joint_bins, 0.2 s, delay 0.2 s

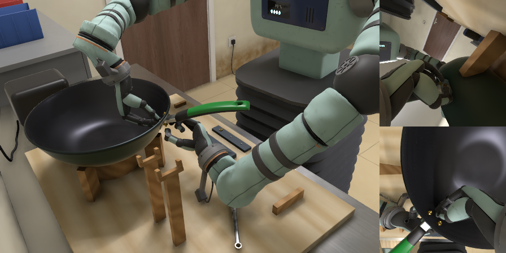R joints 74 38 -61 74 134 -103 132, 498 -48 1006, -51 72 -46, 30 -36 -88, 0, tips 12 37 104, 18 44 105, 4 43 105. L joints 76 31 -115 69 -97 -91 137, 484 -31 993, 53 -78 33, 84 53 -12, 7, tips 15 -26 91, 15 -53 92, 6 -37 62. Torso joints 301. Base. Camera 831 484 1397, -52 -65 -56, -75 66 -7

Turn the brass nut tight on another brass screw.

128 128 128 128 128 128 128 0 128 128 128 128 128 128 128 128 128 128 128 128 128 128 128 128 1 128 129 128 129 132 128 128 128 128 128 128 128 128
